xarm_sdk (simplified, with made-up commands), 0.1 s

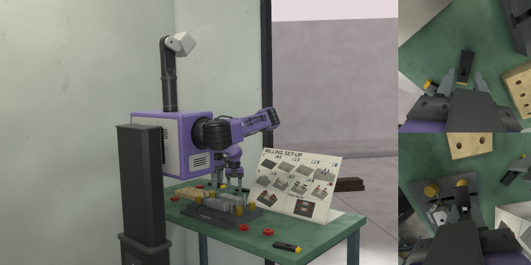R 371 67 118, 0 0 -100, 100 1 0, 30. L 546 113 37, 0 1 -100, -74 67 0, 46. Base. Camera -893 -1189 613, 67 73 -13, 73 -68 -4
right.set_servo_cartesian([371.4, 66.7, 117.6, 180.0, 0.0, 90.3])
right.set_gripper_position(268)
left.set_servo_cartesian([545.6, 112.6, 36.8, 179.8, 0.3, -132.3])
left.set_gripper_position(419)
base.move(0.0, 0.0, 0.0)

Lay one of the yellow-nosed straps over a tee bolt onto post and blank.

right.set_servo_cartesian([373.1, 66.4, 114.5, 180.0, 0.0, 90.2])
right.set_gripper_position(0)
left.set_servo_cartesian([545.5, 112.5, 36.9, 179.8, 0.3, -132.3])
base.move(0.2, 0.0, 0.0)
